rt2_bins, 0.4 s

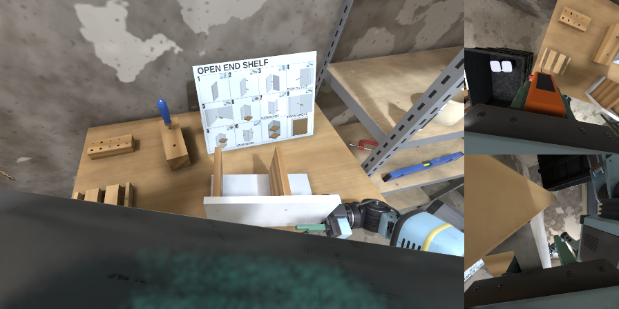R 329 -137 62, -17 99 0, -99 -17 -1, 48. L 249 504 382, 0 1 -100, 49 -87 -1, 42. Base. Head 9 53. Camera 95 11 627, 59 9 -80, 15 -99 0

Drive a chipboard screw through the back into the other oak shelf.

0 128 128 128 128 128 128 253 128 128 128 128 128 128 181 128 128 128 128 128
